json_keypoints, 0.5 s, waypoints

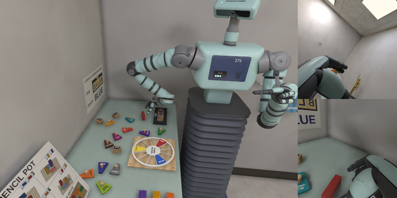R -123 -432 72, 16 -58 -79, -96 -27 0, 50, tips 13 -4 104, 13 82 106, 5 37 62. L 456 7 480, 31 -95 4, -92 -31 -24, 81, tips 13 10 103, 18 -89 104, 3 -89 105. Base. Camera 1023 -324 710, -90 -8 -43, -10 99 3
{"right": {"points": [-142.8, -362.1, 167.0, -89.4, -422.9, 71.6, -157.2, -441.7, 71.6], "thumb": [12.9, -3.6, 104.4], "index": [12.5, 81.9, 105.7], "middle": [5.1, 36.7, 62.1]}, "left": {"points": [418.1, 121.3, 475.3, 409.4, -8.3, 467.5, 501.8, 23.1, 491.9], "thumb": [12.7, 10.3, 103.3], "index": [17.8, -89.0, 104.3], "middle": [3.4, -89.5, 105.3]}, "base": [0.0, 0.0, 0.000]}

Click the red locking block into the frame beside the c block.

{"right": {"points": [-140.1, -373.6, 151.5, -87.9, -434.5, 56.0, -153.5, -452.8, 56.0], "thumb": [12.9, -0.6, 104.4], "index": [12.6, 80.9, 105.7], "middle": [5.2, 37.1, 61.2]}, "left": {"points": [418.1, 121.5, 475.3, 409.4, -8.1, 467.5, 501.9, 23.3, 491.8]}, "base": [-0.1, -0.1, 0.000]}
